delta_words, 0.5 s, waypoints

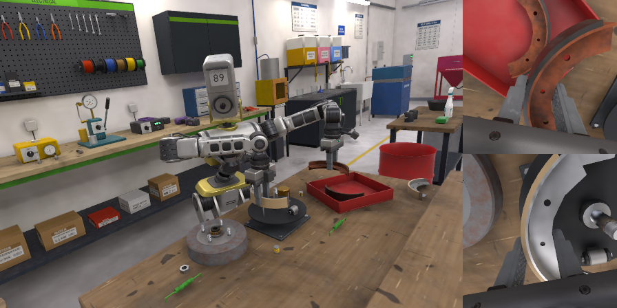R 65 439 887, -1 100 0, 70 1 71, 32. L 376 415 1091, -1 100 -1, -69 -1 -72, 32. Base. Camera 567, -3 28 96, 99 10 0

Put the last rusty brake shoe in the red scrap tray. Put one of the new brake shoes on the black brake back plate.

R right 1 down 5 away 1 tipaway 0 close 10 L right 101 down 38 away 46 ccw 1 close 32 B500500500
